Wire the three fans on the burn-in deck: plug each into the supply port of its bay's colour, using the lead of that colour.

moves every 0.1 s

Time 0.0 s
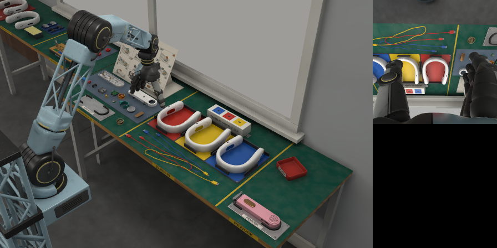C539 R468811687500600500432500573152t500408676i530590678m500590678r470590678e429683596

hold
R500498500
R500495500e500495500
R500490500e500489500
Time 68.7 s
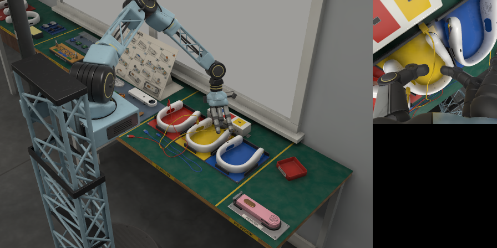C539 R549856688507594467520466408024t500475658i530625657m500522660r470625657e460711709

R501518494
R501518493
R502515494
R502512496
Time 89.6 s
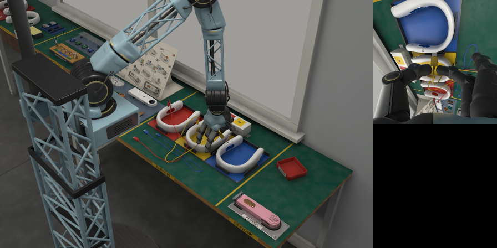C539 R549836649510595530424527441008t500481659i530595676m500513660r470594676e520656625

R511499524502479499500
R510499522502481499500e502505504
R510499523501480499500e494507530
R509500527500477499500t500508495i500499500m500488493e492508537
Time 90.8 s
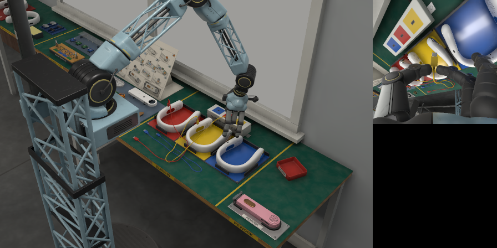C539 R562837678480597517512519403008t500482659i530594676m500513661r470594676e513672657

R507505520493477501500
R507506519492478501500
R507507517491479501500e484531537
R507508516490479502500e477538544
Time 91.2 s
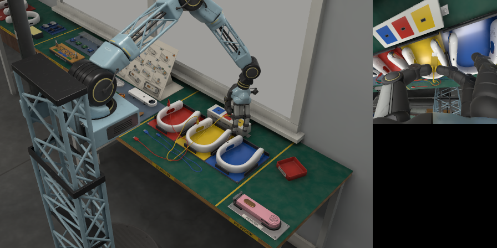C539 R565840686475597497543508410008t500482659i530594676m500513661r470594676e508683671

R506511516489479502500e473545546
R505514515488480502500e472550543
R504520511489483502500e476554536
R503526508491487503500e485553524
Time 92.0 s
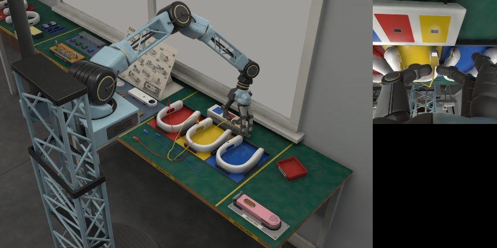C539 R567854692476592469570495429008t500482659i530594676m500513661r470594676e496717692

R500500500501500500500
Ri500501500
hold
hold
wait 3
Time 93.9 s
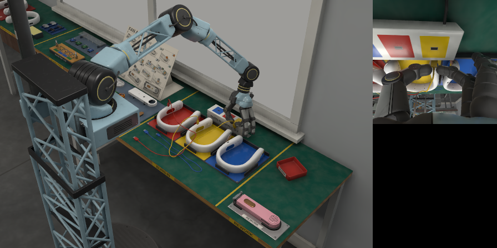C539 R571860696482595475571495429008t500482659i530595676m500513661r470594676e498719692

R501500502502500499500
hold
hold
hold
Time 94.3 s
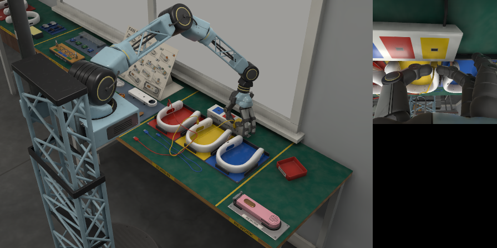C539 R571860696483596476571495429008t500482659i530595676m500513661r470594676e498719692

hold
R499493499
R498487498
R501485501
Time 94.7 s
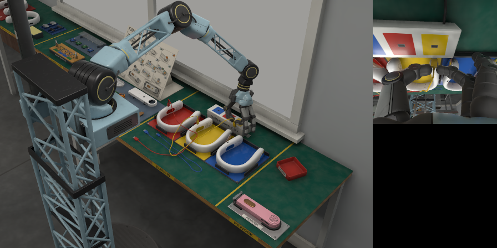C539 R571857696483596476571495429008t500482659i530595676m500513661r470594676e497716692

R505489505
R508494508
R507499507
R505500504
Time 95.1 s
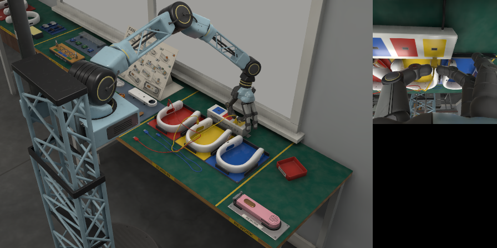C539 R574854699483596476571495429008t500482659i530595676m500513661r470594676e498716691

hold
hold
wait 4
R500501500t500504497i500502499m500495497r500502499
R500502500i500504498m500495498r500505498
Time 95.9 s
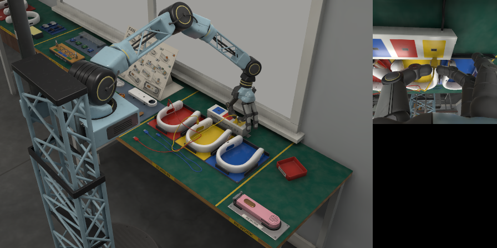C539 R574854699483596476571495429008t500482659i530595676m500513661r470595676e498717691

R500504500i500507497m500496498r500508497
R500504500t500503498i500508496r500509496
R499504500i500508496r500507496
Ri500506496r500505497
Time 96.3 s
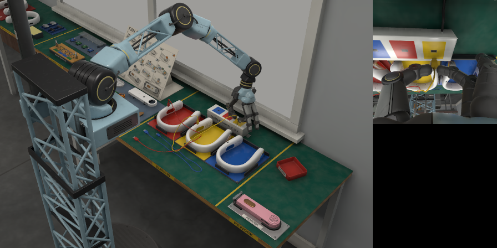C539 R574855699483596476571495429008t500482658i530604672m500514661r470604672e498718691

R499503499502500498500
R500504499505500496500i500501500m500494498r500501499
R499503499507500495500i500498501r500498501
R499503499507499495500t500504499i500496503m500493498r500496502
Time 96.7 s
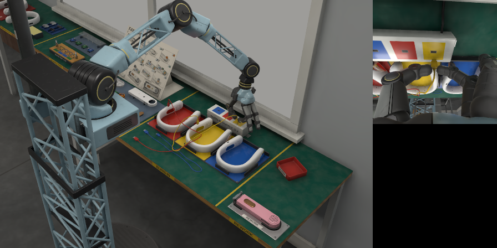C539 R574856699488598482571496429009t500482658i530607670m500514660r470606670e497713691

R500503499507499495500i500496502r500495503
R500503499508500494500i500495502
R499503499508500494500t500504498i500497501r500496502
R499503499508500494500i500498501m500494498r500498501
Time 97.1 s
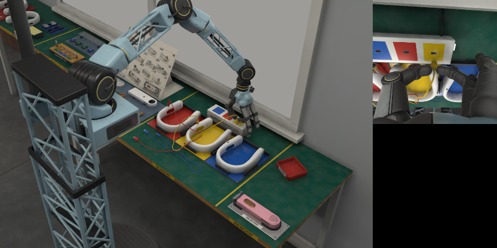C539 R575856699497600495571498430009t500482658i530601673m500514660r470600674e498702688

R499503499508500494500
R499504498508500494500
R499503499506500495500
R499503499503500498500
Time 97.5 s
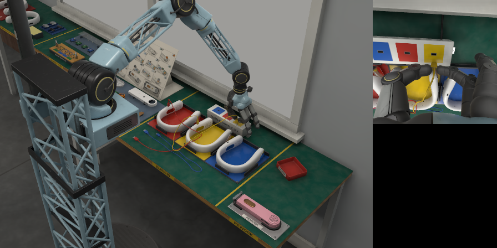C539 R575856699504600504571500430009t500481658i530601673m500513660r470600674e500697685

hold
hold
Ri500501500r500501499
R499502500i500504498r500505497
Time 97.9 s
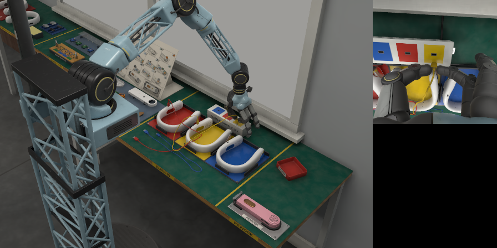C539 R575856699505600505571500430009t500481658i530602673m500513660r470600673e501696684

R500501500i500506496r500507496
R500500501i500507496r500508496
R502495503i500506496r500506497
R505491506r500504498
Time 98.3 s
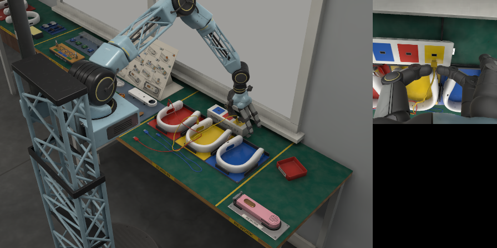C539 R576854700505600505571500430008t500482658i530609669m500513661r470609669e500696684

R507492508499500500500t500505498i500499500m500493497r500499501
R506496508t500504498i500494503m500494497r500496503
R503499506499499501500i500494504
Ri500495503
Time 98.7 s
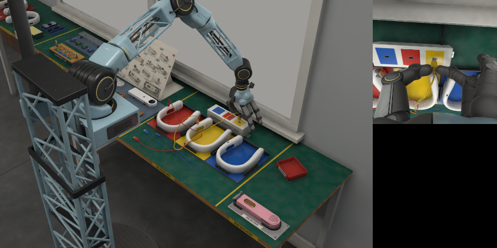C539 R577853703504600503572500430008t500482658i530604671m500513661r470607671e499697686

R500500499500500500500i500496502
Ri500497502r500501499
hold
Rr500500499
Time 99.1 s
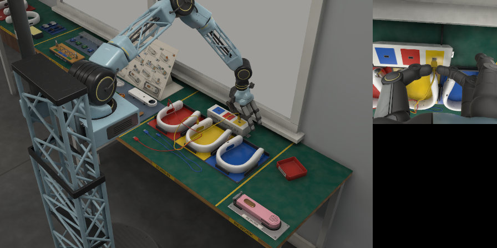C539 R577853702504600504571500430008t500482658i530601673m500513661r470607671e499697686

Rr500498501
Rr500496502
Rr500495503
hold
hold
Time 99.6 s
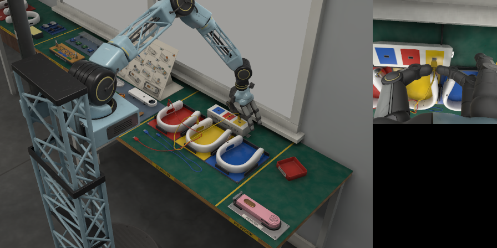C539 R577853702504600504571500430008t500482658i530601674m500513661r470602673e499697686

R501500501498500501500
R501499501495500503500
R501499501494500504500
R500500500493500505500
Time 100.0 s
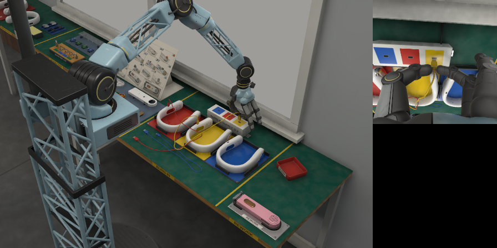C539 R578852703500600498571498430008t500482658i530601674m500513661r470601674e497701688

R501499500493500505500
R501499501493500504500i500499500m500493496r500499500
R500499500494500503500
R500500500496500503500
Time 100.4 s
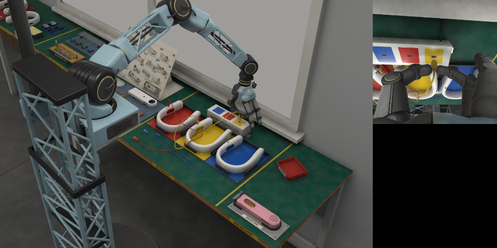C539 R578852703494599488571496430008t500482658i530600674m500513661r470600674e496708691

hold
hold
hold
hold
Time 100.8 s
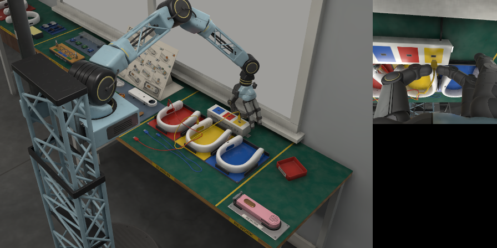C539 R578852703493599487572496430008t500482658i530600674m500513661r470600674e497709691

hold
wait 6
R500500501
R502501503
R503501504
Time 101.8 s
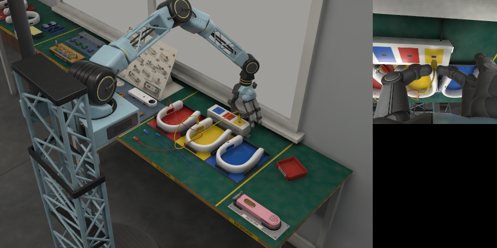C539 R578852703493599487572496430008t500482658i530600674m500513661r470600674e497710691

R503502504
R503502504
R502502502
R500502500
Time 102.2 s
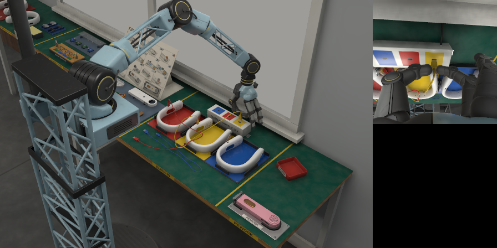C539 R579853705493599487572496430008t500482658i530600674m500513661r470600674e497712691

R499502499
R499502499
R499502499
hold
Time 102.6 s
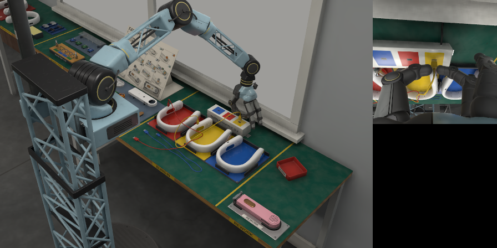C539 R579854704493599487572496430008t500482658i530600674m500513661r470600674e497712691

R500501499
R500502499
R499502499t500503499
R499501499
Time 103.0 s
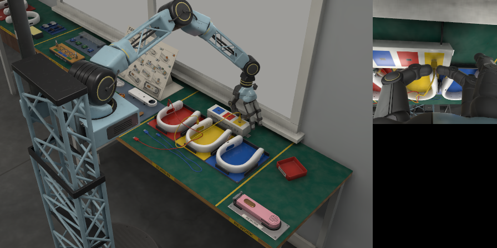C539 R579855704492599487572496430008t500482658i530600674m500513661r470600674e498713691

R499501499
R500502499
R500502499
R499501499
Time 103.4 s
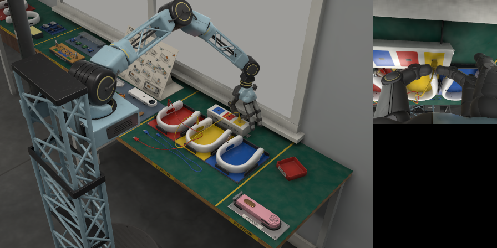C539 R579855704493599487572496430008t500481659i530600674m500513660r470600674e498713691

R499502499t500505497m500493496
R499503499i500498501m500492496r500498501
R500500500t500506497i500497502m500491496r500497502
Ri500496502m500491496r500496502
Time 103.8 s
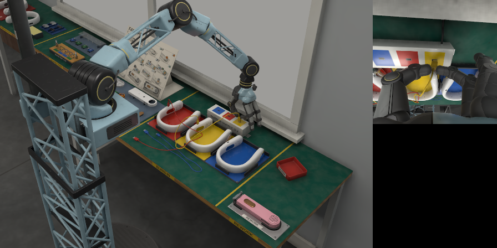C539 R578856704493599487572496430008t500481659i530598674m500512660r470599675e497713691

R501500500t500507496
Ri500498501r500497501
hold
hold
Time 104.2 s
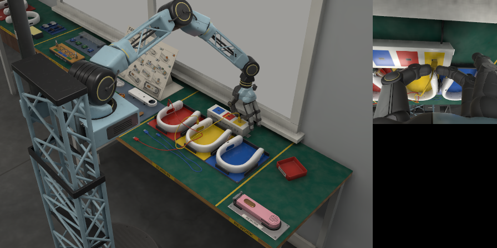C539 R578855704492599487572496430008t500481659i530595676m500512660r470595676e497713691

Ri500498501m500492496
Rt500505497i500500499m500495497r500501500
R500500501i500502499r500503499
Ri500504498r500504498
R499500501i500504498
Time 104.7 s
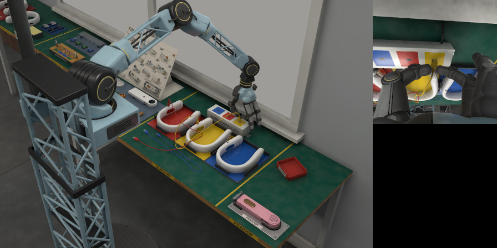C539 R578855704493599487572496430008t500481659i530597675m500512660r470597675e497713691

hold
R499500501
hold
R500501500i500501500m500495498r500501499
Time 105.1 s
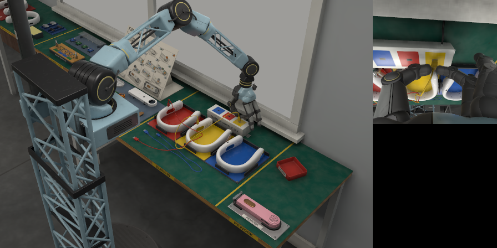C539 R578855704493599487572496430008t500481659i530599674m500512660r470599674e497713691

R500502500
Ri500501500
R500502500t500506497i500499501m500494498r500499501
R500502499i500497501m500493497r500498502
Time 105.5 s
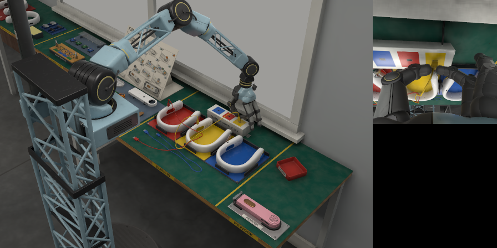C539 R578856704493599487572496430008t500481659i530600674m500512660r470599674e497713691

R500503499t500507496i500496502m500492496r500497502
R500500500t500508496m500490496r500497502
Ri500498501m500490495r500497501
Ri500498501m500489495
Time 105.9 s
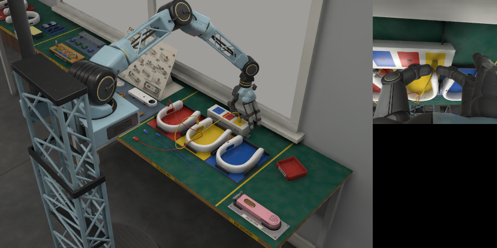C539 R578856704493599487572496430008t500481659i530596676m500513660r470596676e497713691

hold
hold
hold
Rt500506496i500499500m500492496r500499501
R500499499t500505497m500495497r500501500
